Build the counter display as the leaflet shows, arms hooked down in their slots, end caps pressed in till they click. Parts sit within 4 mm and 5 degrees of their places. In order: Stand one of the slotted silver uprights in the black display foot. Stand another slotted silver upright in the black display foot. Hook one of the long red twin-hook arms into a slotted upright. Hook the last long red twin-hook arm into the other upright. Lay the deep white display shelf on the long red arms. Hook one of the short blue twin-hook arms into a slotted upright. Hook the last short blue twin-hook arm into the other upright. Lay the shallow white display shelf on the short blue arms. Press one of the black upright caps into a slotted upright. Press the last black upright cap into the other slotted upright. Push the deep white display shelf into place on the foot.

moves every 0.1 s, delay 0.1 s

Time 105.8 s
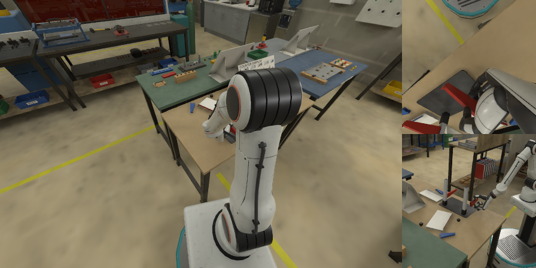C549 R550660408565516574482598494014t525541654i526588656m509564589r486561580l469559572e521534307 E489549

R508491507497508481500
R501495508498506487500
R497498508498504493500
R496500507
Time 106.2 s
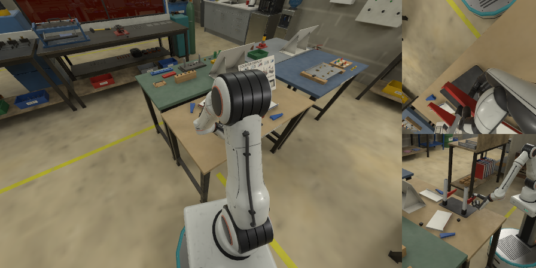C549 R554656411574503567505599489014t525541655i526588656m509564589r486561580l469559572e516540315 E489549

R497500504
R499500501501500500500
hold
hold
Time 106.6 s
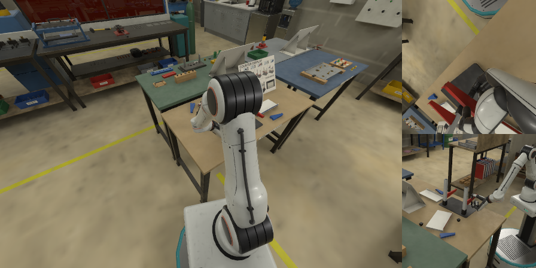C549 R553656412575502566506599489014t526541655i526588656m509564589r486561580l469559572e515541317 E489549

hold
R500499500
R499499501500499499500
R498500502
R499500502500499499500
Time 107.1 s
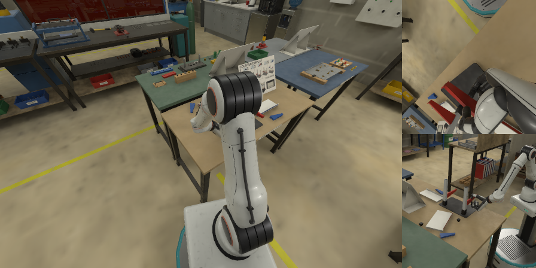C549 R552656413574502567507599489014t526541655i526588656m509564589r486561580l469559572e515541317 E489549

R499500502500499499500
R498499502
R497499503
R498499503
